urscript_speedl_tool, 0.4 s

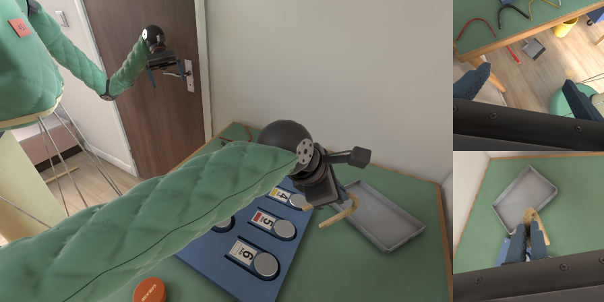R 233 351 328, 70 69 18, -2 28 -96, 8. L -239 311 913, 32 68 -66, -93 12 -34, 110. Camera 500, -1 59 81, 100 1 0

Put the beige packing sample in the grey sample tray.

speedl(in_tool([0.069, -0.044, 0.074, -0.25, -0.14, 0.03]), a=5) # right
rq_move(254) # right
speedl(in_tool([-0.001, 0.001, -0.001, 0.00, 0.00, 0.00]), a=5) # left
rq_move(0) # left
